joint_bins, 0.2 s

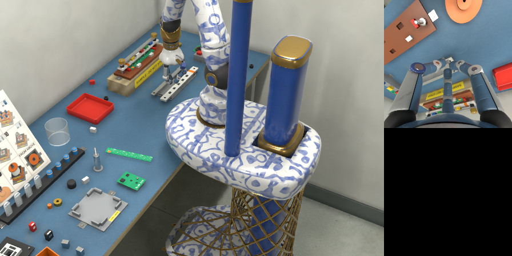R joints 10 15 -17 138 8 28 -64, 329 -135 137, -1 -1 -100, 87 50 -1, 8, tips 0 -13 146, 6 8 145, -12 6 146. Torso joints 579. Base. Camera -530 1265 1275, 37 -67 -64, -87 -48 0

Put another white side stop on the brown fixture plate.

157 133 131 136 137 114 89 0 128 128 128 128 128 128 128 128 128 128 128 128 128
